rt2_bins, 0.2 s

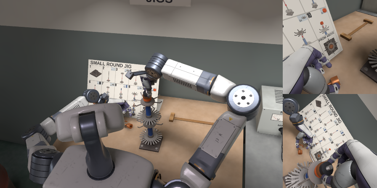R 518 3 334, 0 0 -100, 82 57 0, 15, tips 14 25 124, 15 67 125, 6 43 67, -9 40 59, -21 40 54. L 603 158 73, -25 -51 -82, -90 44 0, 25, tips 15 -19 124, 15 -75 125, 6 -44 74, -10 -41 66, -21 -39 60. Base. Camera -361 -301 1075, 73 27 -63, 29 -95 -8

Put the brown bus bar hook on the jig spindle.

0 127 128 128 128 128 44 254 128 128 128 128 128 128 128 128 127 128 128 127 128 129 127 128 128 128 128 128 128 187 128 128 128 128 128 128 128 128 128 128 128 128 128 128 128 128 128 128
